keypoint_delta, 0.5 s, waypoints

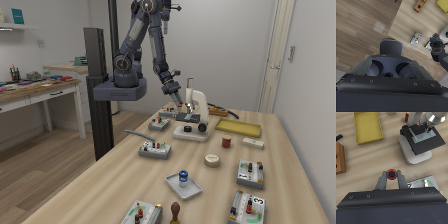R 69 323 1057, 48 81 -34, -57 0 -82, 27. L -18 -56 1417, 0 100 0, 3 0 -100, 110. Camera 441, 1 34 94, 100 -2 0

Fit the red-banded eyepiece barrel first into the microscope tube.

R508323443502489471504488487 L499500500501500499501500499
